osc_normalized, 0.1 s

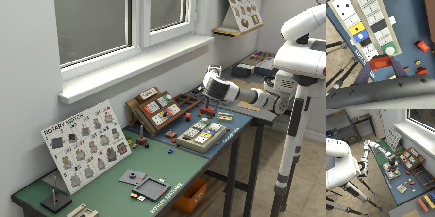R 582 -55 149, 0 0 -100, 96 -29 0, 54. Base. Camera -41 1643 971, 44 -80 -42, -87 -49 3

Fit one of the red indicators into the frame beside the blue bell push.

[-0.055, 0.092, -0.025, 0.006, -0.009, 0.082, 0.20, 0.000, 0.000, 0.000]
